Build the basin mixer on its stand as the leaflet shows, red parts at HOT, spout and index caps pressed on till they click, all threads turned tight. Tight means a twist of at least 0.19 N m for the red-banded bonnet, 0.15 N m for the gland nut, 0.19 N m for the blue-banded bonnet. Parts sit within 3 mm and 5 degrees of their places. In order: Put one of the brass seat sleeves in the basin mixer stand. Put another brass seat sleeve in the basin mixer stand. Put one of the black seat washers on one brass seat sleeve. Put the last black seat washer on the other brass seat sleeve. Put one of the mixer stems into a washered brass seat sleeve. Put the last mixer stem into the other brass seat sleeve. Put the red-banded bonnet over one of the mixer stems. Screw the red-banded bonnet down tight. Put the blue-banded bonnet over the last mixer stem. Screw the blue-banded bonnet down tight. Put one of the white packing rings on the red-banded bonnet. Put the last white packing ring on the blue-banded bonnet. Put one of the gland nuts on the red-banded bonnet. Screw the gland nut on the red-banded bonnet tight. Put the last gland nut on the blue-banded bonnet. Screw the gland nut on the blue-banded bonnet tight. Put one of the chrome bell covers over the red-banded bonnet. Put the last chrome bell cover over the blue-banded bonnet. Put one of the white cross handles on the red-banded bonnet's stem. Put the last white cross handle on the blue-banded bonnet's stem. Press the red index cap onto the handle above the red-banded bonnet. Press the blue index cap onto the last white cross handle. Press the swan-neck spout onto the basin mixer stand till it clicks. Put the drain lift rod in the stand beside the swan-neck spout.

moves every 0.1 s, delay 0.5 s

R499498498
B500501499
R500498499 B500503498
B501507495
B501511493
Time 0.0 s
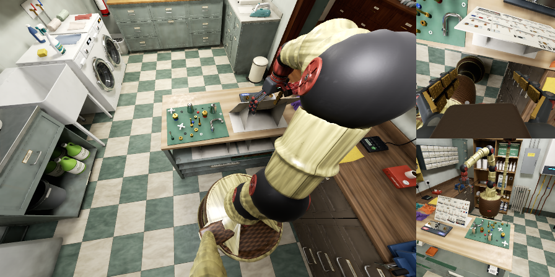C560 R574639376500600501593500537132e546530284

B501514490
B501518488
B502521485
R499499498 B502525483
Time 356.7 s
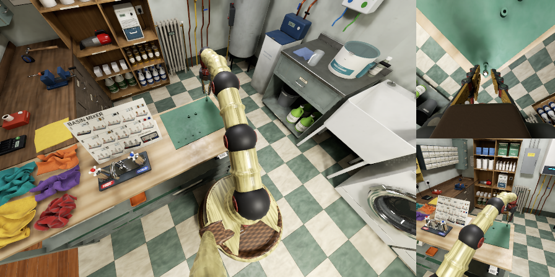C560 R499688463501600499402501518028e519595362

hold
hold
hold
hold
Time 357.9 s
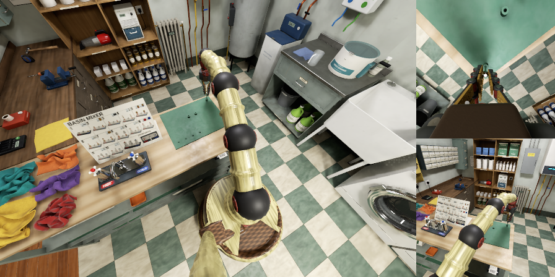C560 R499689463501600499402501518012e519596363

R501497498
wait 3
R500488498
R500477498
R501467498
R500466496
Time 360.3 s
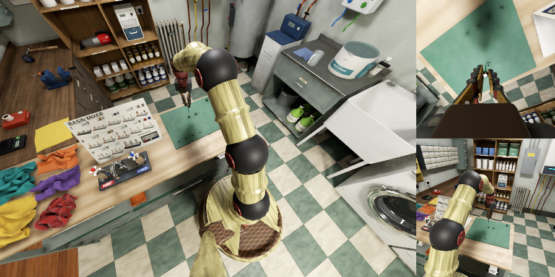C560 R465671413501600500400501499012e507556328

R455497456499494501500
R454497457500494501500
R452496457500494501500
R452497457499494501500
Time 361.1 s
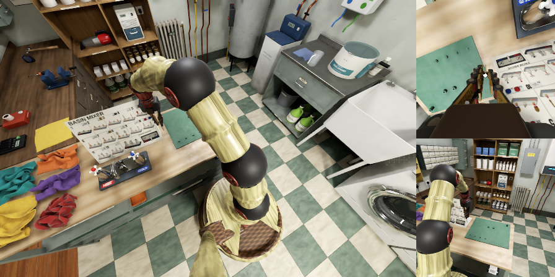C560 R425669374501600500402501480012e492552309

R452497458499494501500
R453498458499494501500
R455498460500494501500
R461497463500495501500
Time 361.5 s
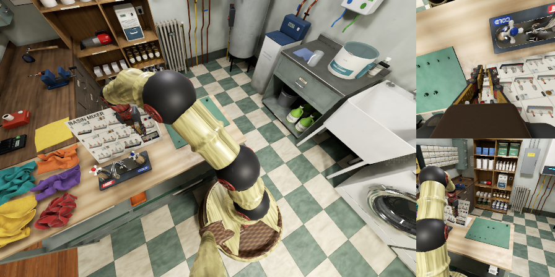C560 R403669356501600500404501471012e482554302

R473498472499496501500
R484498483
R494498493
hold
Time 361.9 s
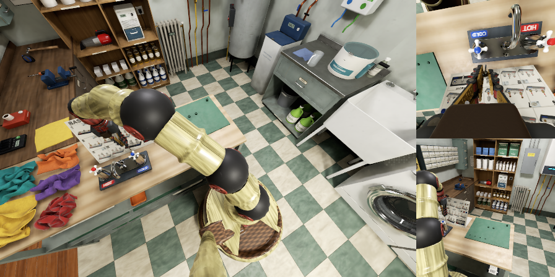C560 R382668338501600500407501463012e470560296

hold
hold
hold
hold
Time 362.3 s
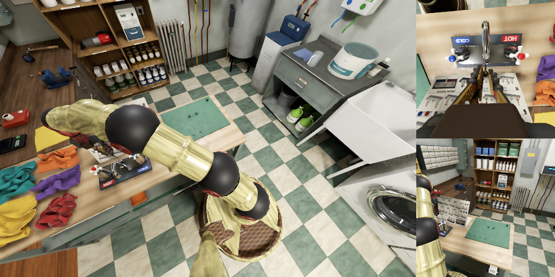C560 R369668326501600500410501457012e463566292

R502498500
hold
hold
hold
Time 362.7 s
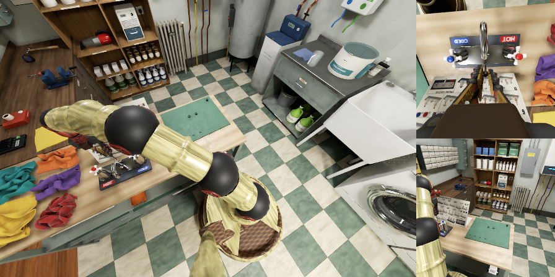C560 R368668326500600499410500457012e462566292

R502506500501500500500
R503513500
R503515500
R502512500
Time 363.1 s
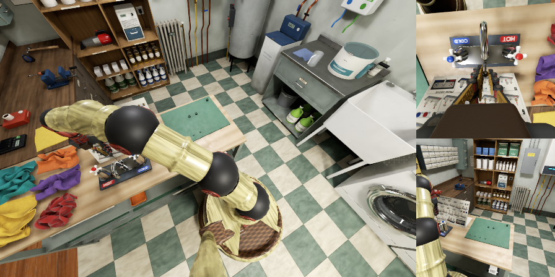C560 R368668326500600499410500457012e462566292

R502511500
R501512499
R502513499
R502513499
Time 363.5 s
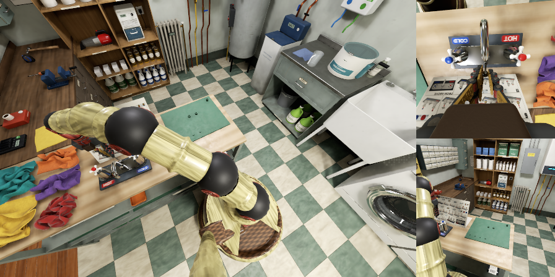C560 R368672326501600500410501457012e461567292

R502508500
R502504500
R502501500
hold
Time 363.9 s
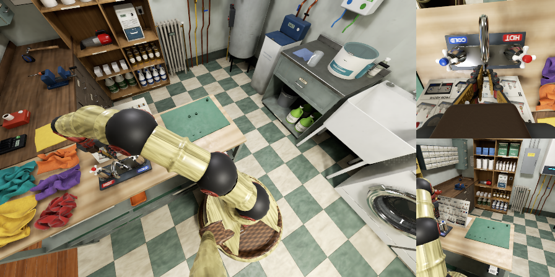C560 R368679326501600500410501457012e460569293

hold
R502498499500500500514
hold
hold
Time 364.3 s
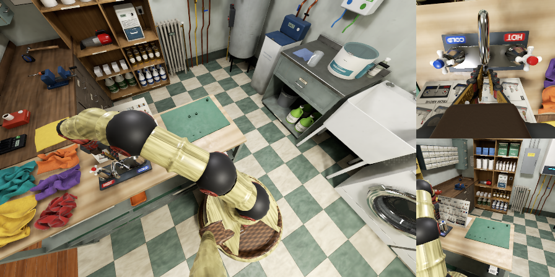C560 R369683326500600500410500457012e459571293

hold
hold
hold
hold
R501498500
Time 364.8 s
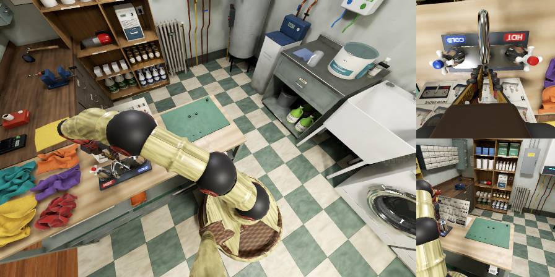C560 R369683326500600500409500457013e459571293

hold
hold
hold
hold
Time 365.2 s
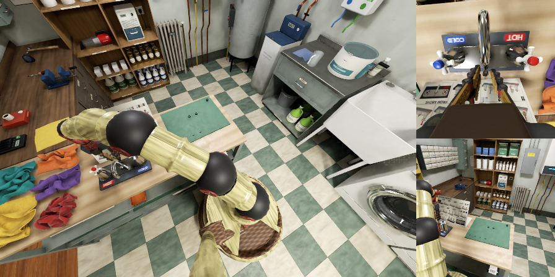C560 R369683326500600500410500457026e459571293

hold
R501487499
R501474499500500500540
R501457499501500501540
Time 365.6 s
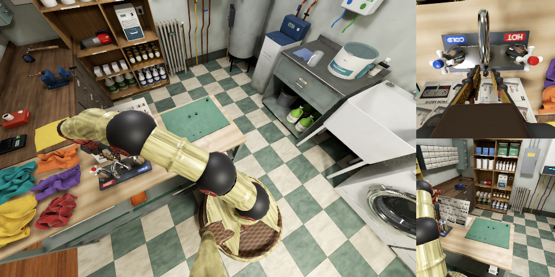C560 R368683326500600500410500457026e459571293

R502447499500500500540
R502444500500500500540
R501450500500500500540
R501465500500500499537
